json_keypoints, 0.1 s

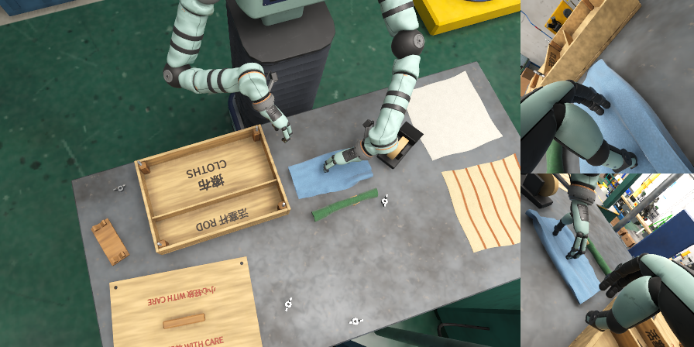R 402 -137 983, 16 7 -98, 91 36 18, 30, tips 13 18 104, 18 61 105, 3 60 105. L 522 25 870, 0 -3 -100, 0 100 -3, 65, tips 13 -1 104, 18 -78 105, 3 -78 105. Base. Camera 849 -361 2091, -29 10 -95, 31 95 1
{"right": {"points": [382.7, -144.9, 1100.7, 379.4, -146.2, 978.1, 425.3, -128.0, 987.0], "thumb": [12.7, 17.9, 104.4], "index": [17.9, 60.9, 105.4], "middle": [3.3, 60.5, 105.2]}, "left": {"points": [521.7, 29.0, 989.8, 521.7, 67.8, 868.6, 521.5, -17.0, 871.1], "thumb": [12.7, -0.7, 104.1], "index": [17.5, -78.2, 105.4], "middle": [3.3, -78.1, 105.4]}, "base": [0.0, 0.0, 0.000]}

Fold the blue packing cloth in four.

{"right": {"points": [382.7, -144.9, 1100.7, 379.3, -146.3, 978.1, 425.3, -128.0, 986.9], "thumb": [12.8, 18.0, 104.4], "index": [17.9, 60.6, 104.9], "middle": [3.4, 60.6, 105.2]}, "left": {"points": [521.8, 28.8, 983.2, 521.9, 67.6, 862.0, 521.8, -17.0, 864.5], "thumb": [12.7, -0.6, 104.1], "index": [17.5, -77.6, 105.3], "middle": [3.3, -78.3, 105.4]}, "base": [-0.2, 0.0, 0.000]}
